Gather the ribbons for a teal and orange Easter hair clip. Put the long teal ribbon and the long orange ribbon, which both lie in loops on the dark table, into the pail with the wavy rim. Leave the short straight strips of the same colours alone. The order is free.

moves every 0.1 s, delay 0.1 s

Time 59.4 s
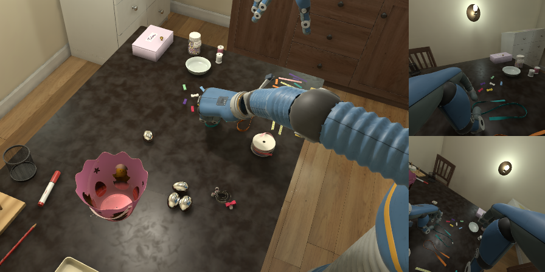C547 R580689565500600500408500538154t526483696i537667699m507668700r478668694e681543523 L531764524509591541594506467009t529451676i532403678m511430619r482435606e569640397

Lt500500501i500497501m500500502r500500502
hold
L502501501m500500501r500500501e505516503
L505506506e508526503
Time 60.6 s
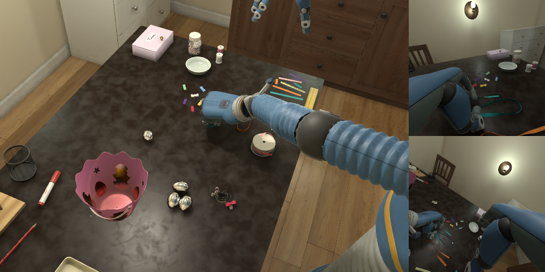C547 R579689565500600500408500538154t526483696i537667699m507668700r478668694e681543524 L534776532509591541594506467007t530448676i532401678m511430620r482435607e577659400

L501511497
L502508497
L502504497
hold
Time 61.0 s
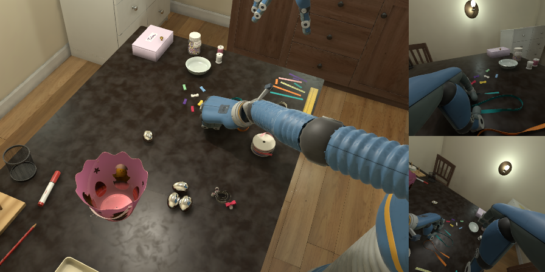C547 R580689565500600500408500538154t526483696i537667699m507668700r478668694e681543524 L533781532509591541594506467007t530448676i532401678m511430620r482435607e581664401

hold
Lt500500501
Lt500496500i500505500
hold
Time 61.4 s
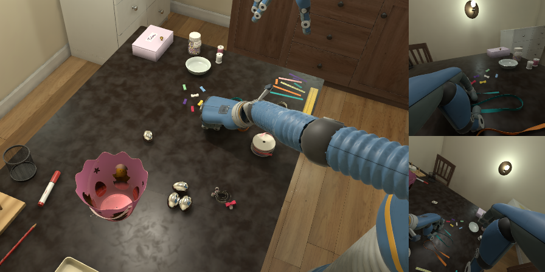C547 R580689565500600500408500538154t526483696i537667699m507668700r478668694e680543524 L534781532508591542594506467006t530448675i532401678m511430620r482435607e581664401

Li500505500
Lt499498501i500505500
Li501505500
Lt499498501i501505500
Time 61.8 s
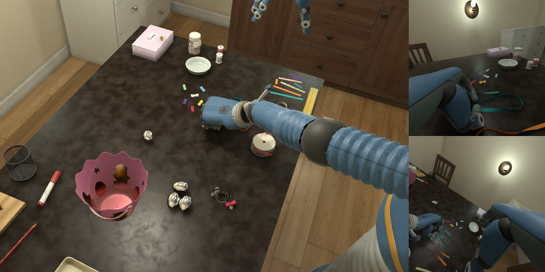C547 R580689565500600500408500538154t526483696i537667699m507668700r478668694e680543524 L534781532508591542594506467000t530444675i533408679m511430620r482435607e581664401

Lt499497501i500505500
Lt499496500i500505500
Lt499496500i500505500
Lt499496500i501505499
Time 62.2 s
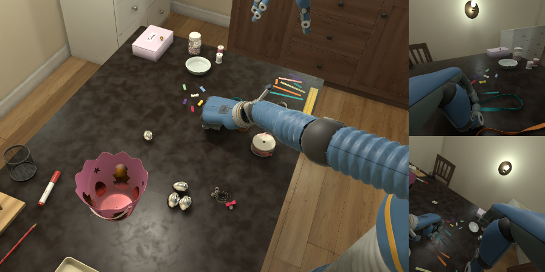C547 R580689565500600500408500538154t526483696i537667699m507668700r478668694e680543524 L534781532508591542594507467000t531441676i533414679m511430620r482435607e581664401

Li501505499
Lt499497500
Lt499496500
hold
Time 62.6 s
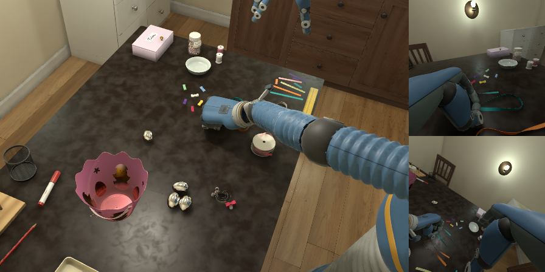C547 R580689565500600500408500538154t526483696i537667699m507668700r478668694e680543524 L534781532508591542594507467000t531439676i534417679m511430620r482435607e581664401

Lt499496500
Lt499499499m500500499
Lt500496498i501505497m500500496r500500496
Lt500494497i501508496m500501495r500500495
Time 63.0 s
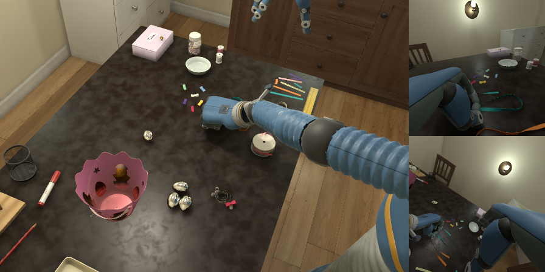C547 R580689565500600500408500538154t526483696i537667699m507668700r478668694e680543524 L534781532508591542594507467000t530438676i534417679m511430619r482435606e581664401

Lm500501495r500500495
Lm500500495r500500495
Lm500500495r500500495
Lm500500495r500499495
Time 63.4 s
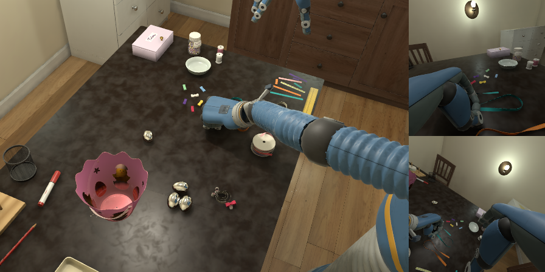C547 R580689565500600500408500538154t526483696i537667699m507668700r478668694e680543524 L534781533508591542594507467000t530438676i534418679m511430612r482435599e581664401

Lm500500495r500499496
Lm500500495r500499496
L501495495m500500495r500499496
L501488496m500499496r500499497
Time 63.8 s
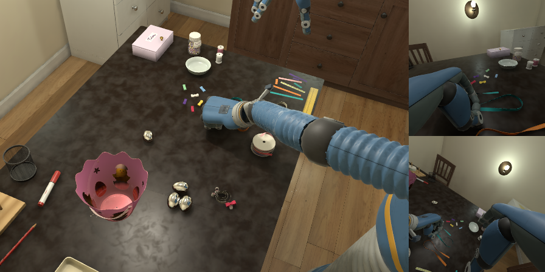C547 R580689565500600500408500538154t526483696i537667699m507668700r478668694e680543524 L534781532508591542594507467000t530438676i534418679m511430606r482434594e581664401

L501478496t500493497m500499497r500498498
L501468497t500494497m500498498r500498498
L502459496t500493497
L502451496m500499499
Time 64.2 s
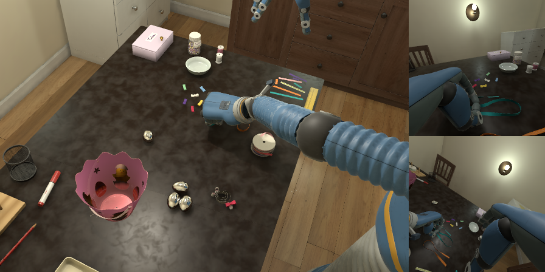C547 R579689565500600500407500538154t526483696i537667699m507668700r478668694e681543524 L533774532507590543594508468000t530438676i534418679m511429602r482432590e577659400

L501445495
L501442495e485460493
L501441494
L501441494
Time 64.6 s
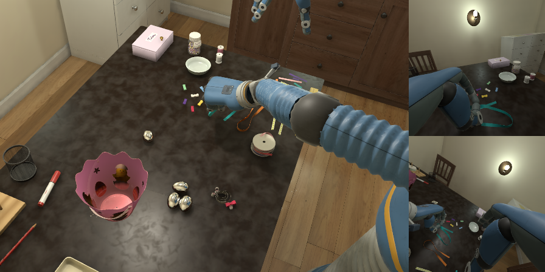C547 R580689565500600500407500538154t526483696i537667699m507668700r478668694e681543524 L533755532506590543594509468000t530438676i534418679m511428601r482431590e570643397

L501440494
L501440495
L501441495
L501443495
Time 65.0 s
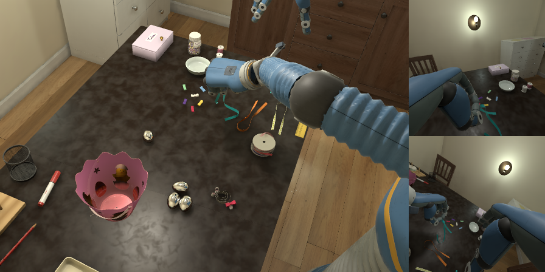C547 R579689565500600500407500538154t526483696i537667699m507668700r478668694e681543524 L533734531507590543594508468000t530438676i534418679m511428601r482431590e566626393

L501449495e498474494
L501455496e499479493
L501465496e500486496
L501472497
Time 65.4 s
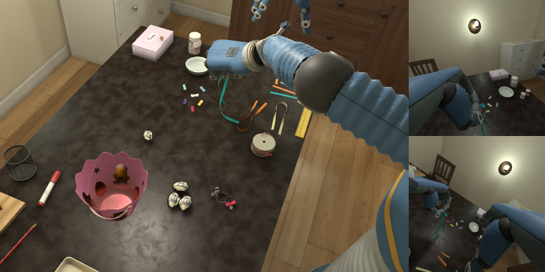C547 R580689565500600500407500538154t526483696i537667699m507668700r478668694e681543524 L533717530507590542594508468000t530438676i534418679m511428601r482431590e564613389

L502482497
hold
Lt500495498i501505497
Lt500497499i501504498m500500501r500500501
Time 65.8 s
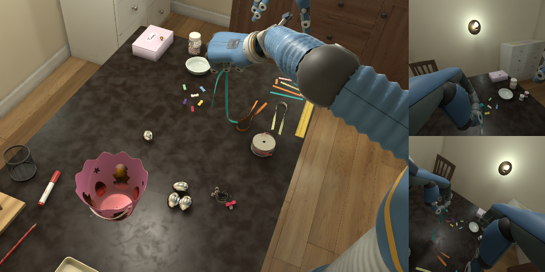C547 R580689565500600500408500538154t526483696i537667699m507668700r478668694e681543524 L533711530508591542594507467000t530438676i534418679m511428601r482431590e564607388

L500497498m500500502r500500502
Lm500501503r500501502
Lr500501502
hold
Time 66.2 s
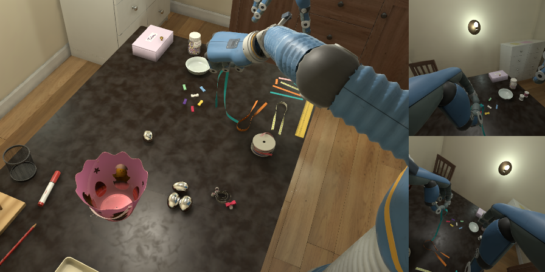C547 R579689565500600500408500538154t526483696i537667699m507668700r478668694e681543524 L533711530508591542594507467000t530439676i534418679m511429604r482432592e564607388

Lm500500501
L500488497r500500501
L499472495
L495453491t500496498
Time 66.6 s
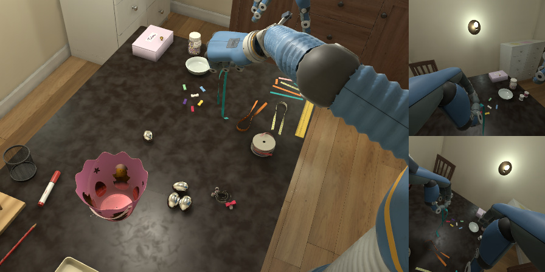C547 R579689565500600500408500538154t526483696i537667699m507668700r478668694e681543524 L533710529508590542594507467000t530439676i534418679m511429605r482432593e564607388

L493443486499501500500i501504497r500500499
L489441481497501501500t501495498i501505497m500499498r500499498
L485442476t501494498i501506497
L481446472496501501500t501493497m500499497r500499498
